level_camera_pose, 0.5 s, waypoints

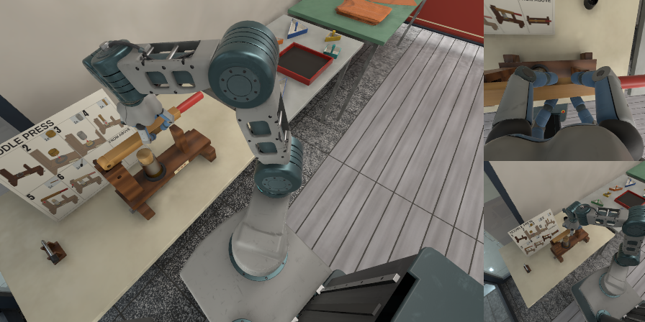R -275 506 461, -8 96 27, 99 5 8, 40, tips 0 -29 155, 30 0 156, 0 30 156, -30 0 156. Base. Camera 791, 0 83 55, 100 0 0
R431626365492596527599505508040t500500500i500500500m500500500r500500500 B500500500

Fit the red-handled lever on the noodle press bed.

R431631365501598519600497508026t500522490i463500478m499463478r537500479
